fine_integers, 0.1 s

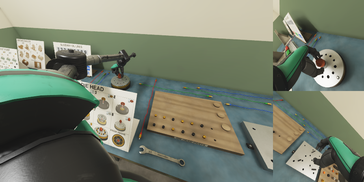R 601 -301 307, 1 0 -100, 87 50 1, 31, tips 15 23 124, 24 70 125, 6 70 125, -10 40 66, -21 39 60. L 490 653 106, 1 1 -100, -3 -100 -1, 38, tips 15 -21 125, 24 -73 126, 6 -74 125, -10 -40 66, -22 -39 59. Base. Head 43 40. Camera 71 58 558, 54 52 -66, 69 -73 -2
60120,-30125,30706,15717,27082,81,3135,1457,2334,12441,2365,6951,12506,588,6988,12492,-995,4042,6572,-2139,3861,5980,49031,65320,10640,-31309,399,-161,3764,1507,-2066,12451,2379,-7287,12567,603,-7374,12515,-970,-4016,6579,-2157,-3883,5928,0,0,0,7576,7054

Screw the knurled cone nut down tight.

60154,-30117,30701,15720,27091,84,3141,1452,2337,12371,2367,6947,12508,588,6983,12496,-1001,4045,6569,-2114,3859,5990,49096,65232,10489,-30901,-5321,-27,3757,1535,-2121,12454,2376,-7279,12568,601,-7362,12509,-983,-4020,6520,-2079,-3946,5939,7,-17,-3,7567,7054
